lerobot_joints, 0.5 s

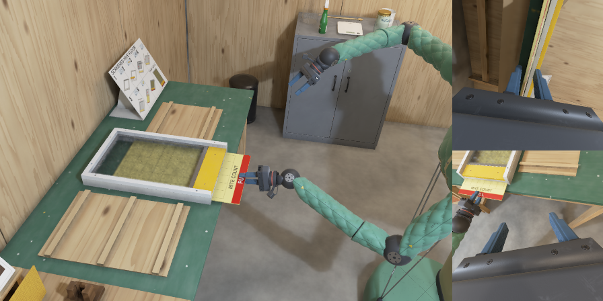R joints 85 74 -88 118 -113 46 29, 782 -376 257, 65 29 -70, 41 -91 0, 80. L joints 21 2 -26 87 -38 -37 -42, 952 29 10, 99 1 -17, 17 0 99, 24. Torso joints 712. Base. Camera 777 1387 1244, 14 -77 -62, -98 -19 2
{"right_j1.pos": 85.0, "right_j2.pos": 74.2, "right_j3.pos": -88.1, "right_j4.pos": 118.4, "right_j5.pos": -113.1, "right_j6.pos": 45.7, "right_j7.pos": 28.6, "right_grip.pos": 73, "left_j1.pos": 21.5, "left_j2.pos": 2.0, "left_j3.pos": -25.9, "left_j4.pos": 87.3, "left_j5.pos": -37.8, "left_j6.pos": -36.6, "left_j7.pos": -42.4, "left_grip.pos": 22, "t1.pos": 711.7, "forward.pos": 0.0, "left.pos": 0.0, "turn_left.pos": 0.0}

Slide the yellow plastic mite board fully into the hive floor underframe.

{"right_j1.pos": 85.0, "right_j2.pos": 74.2, "right_j3.pos": -88.1, "right_j4.pos": 118.3, "right_j5.pos": -113.1, "right_j6.pos": 45.6, "right_j7.pos": 28.5, "right_grip.pos": 73, "left_j1.pos": 24.3, "left_j2.pos": 4.7, "left_j3.pos": -28.5, "left_j4.pos": 94.1, "left_j5.pos": -14.9, "left_j6.pos": -60.4, "left_j7.pos": -56.5, "left_grip.pos": 22, "t1.pos": 711.7, "forward.pos": -0.2, "left.pos": -0.1, "turn_left.pos": 0.0}
